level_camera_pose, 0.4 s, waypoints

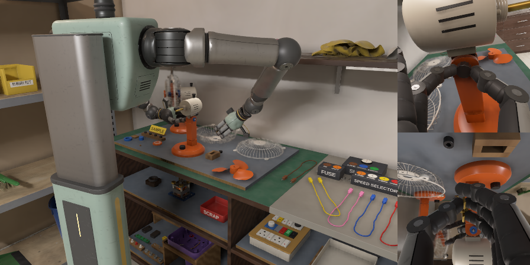R 93 458 1378, -57 67 48, -60 6 -80, 0, tips 0 -8 144, 23 -1 143, 0 8 147, -23 6 146. L -74 411 1484, 81 -2 -59, -56 26 -78, 14, tips 0 17 143, 23 -85 142, 0 -15 146, -23 -85 142. Base. Camera 1369, -1 31 95, 100 2 0
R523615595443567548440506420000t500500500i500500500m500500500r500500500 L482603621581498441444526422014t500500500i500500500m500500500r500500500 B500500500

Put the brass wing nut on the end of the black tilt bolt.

R517611598433549556470550419000t500515492m500486494r500491496 L482603621581498441444526422000t500472484i500497498m500541474r500497498
